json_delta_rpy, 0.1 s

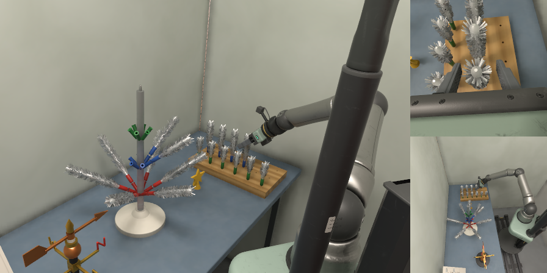R 723 -121 114, 58 42 -70, 59 -81 0, 58. Base. Camera -441 520 787, 83 -33 -45, -33 -94 8

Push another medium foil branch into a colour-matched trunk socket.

{"arm": {"rotation": {"roll": 0.0, "pitch": 0.0, "yaw": -0.2}}}
